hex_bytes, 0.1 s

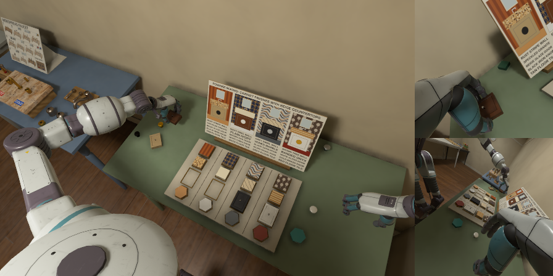R 412 941 235, 0 100 -1, -83 1 55, 70, tips 22 12 153, 34 103 155, 9 103 154. L -319 1048 809, -1 100 1, -59 0 -81, 52, tips 21 -21 153, 33 -93 155, 9 -93 154. Base. Camera 1143, -11 84 53, 99 13 0

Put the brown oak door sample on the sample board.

8008008008008008006778008008008008008008008008008FA8538018077FD8E7B0D800800800800800800800800800800800800
